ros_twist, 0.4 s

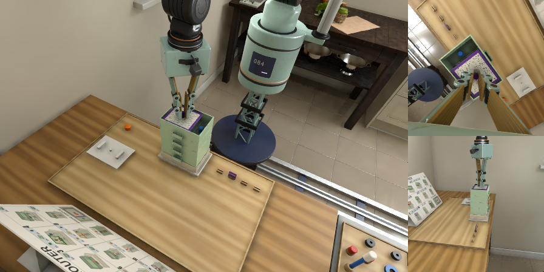R 791 -85 241, -1 0 -100, 71 -70 0, 13. Base. Camera 1316 220 784, -63 -26 -73, -47 88 9

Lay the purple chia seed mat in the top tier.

twist: {linear: {x: 0.000, y: 0.000, z: -0.057}, angular: {x: 0.01, y: -0.01, z: -0.02}}
gripper: {position: 0.008}
cmd_vel: {linear: {x: 0.000, y: 0.000}, angular: {z: 0.000}}
